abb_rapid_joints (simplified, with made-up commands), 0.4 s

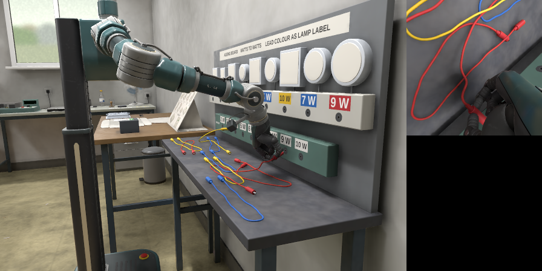R joints 29 68 -45 82 81 -46 -111, 555 -450 846, 62 -40 -68, -5 84 -54, 0, tips 18 36 106, 18 57 108, 7 45 62, -10 43 55, -22 42 51. Torso joints 751. Base. Camera 124 -1269 1085, 22 96 -18, 97 -23 -3
MoveAbsJ [29.4,67.6,-44.7,81.8,81.4,-45.7,-111.4], v10, fine, tool0;
g_MoveTo 0.5;
Set_thumb [18.1,35.6,105.6];
Set_index [18.4,57.2,108.1];
Set_middle [6.7,44.9,62.3];
Set_ring [-10.1,43.5,55.5];
Set_little [-22.1,42.0,50.6];
Set_torso [751.5];
Set_base [0.0,0.0,0.0];

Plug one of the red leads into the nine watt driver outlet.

MoveAbsJ [30.8,66.1,-44.7,80.0,81.4,-47.1,-113.0], v20, fine, tool0;
g_MoveTo 0.0;
Set_thumb [19.1,46.3,100.5];
Set_index [20.6,46.3,101.1];
Set_middle [6.7,44.8,62.3];
Set_ring [-10.2,43.6,55.6];
Set_little [-22.3,41.8,50.8];
Set_base [0.1,0.0,0.0];
